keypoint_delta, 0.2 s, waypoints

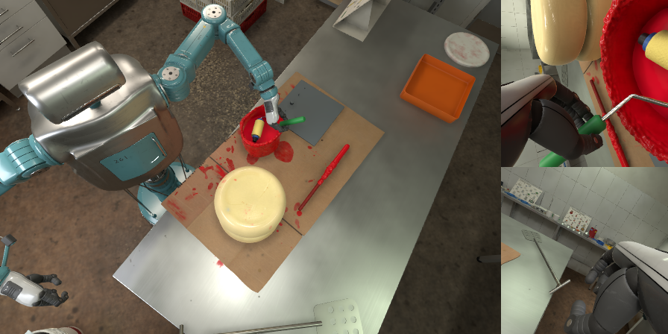R -482 850 -37, 43 90 1, 72 -34 -61, 17, tips 17 24 107, 17 70 108, 6 44 74. L 168 947 553, 67 74 0, 15 -13 98, 16, tips 16 -29 124, 21 -59 125, 4 -60 125. Base. Camera 1160, 3 93 36, 100 -4 0

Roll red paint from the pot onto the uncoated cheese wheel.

R500500500496502502503499497t500500500i500499500m500500500 L500499499497502486501498515t503478493i499513495m500506498 B500500500
